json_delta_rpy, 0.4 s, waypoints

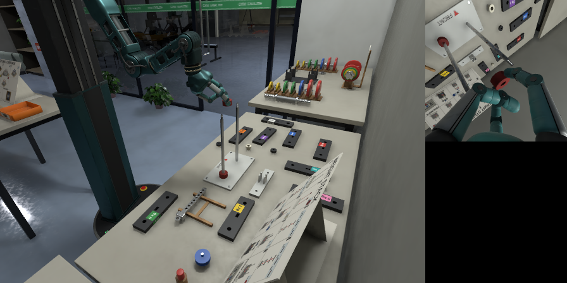R 593 -35 305, 66 22 -72, 66 27 70, 38, tips 0 30 106, 22 13 154, -23 13 155. Base. Camera 836 -841 636, -29 81 -51, 95 32 -4

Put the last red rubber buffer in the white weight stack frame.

{"arm": {"position": {"x": 30.1, "y": 38.4, "z": 11.5}, "rotation": {"roll": 0.2, "pitch": 1.8, "yaw": 10.6}, "grip": 0.16, "thumb": {"thumb_x": 0.0, "thumb_y": -0.3, "thumb_z": -0.7}, "index": {"index_x": -11.2, "index_y": -6.7, "index_z": -4.2}, "middle": {"middle_x": 12.6, "middle_y": -7.0, "middle_z": -4.9}}, "base": {"forward": -0.2, "left": 0.0, "turn_left": 0.0}}
